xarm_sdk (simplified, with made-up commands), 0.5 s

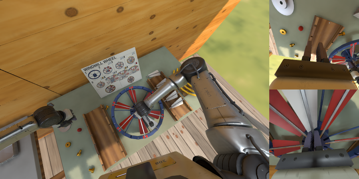R 284 -86 84, -4 -3 -100, -52 86 0, 6. L 352 353 195, 0 -1 -100, 39 -92 1, 18. Base. Head -15 69. Camera 214 -15 801, 35 -9 -93, -26 -97 0
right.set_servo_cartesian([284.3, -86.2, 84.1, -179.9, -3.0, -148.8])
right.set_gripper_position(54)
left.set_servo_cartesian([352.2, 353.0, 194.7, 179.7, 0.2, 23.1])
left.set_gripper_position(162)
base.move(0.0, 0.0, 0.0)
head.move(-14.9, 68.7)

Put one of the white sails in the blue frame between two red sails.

right.set_servo_cartesian([285.7, -85.7, 81.8, -179.9, 0.1, -148.8])
right.set_gripper_position(3)
left.set_servo_cartesian([352.4, 353.2, 194.9, 179.7, 0.2, 23.1])
base.move(0.2, 0.0, 0.0)
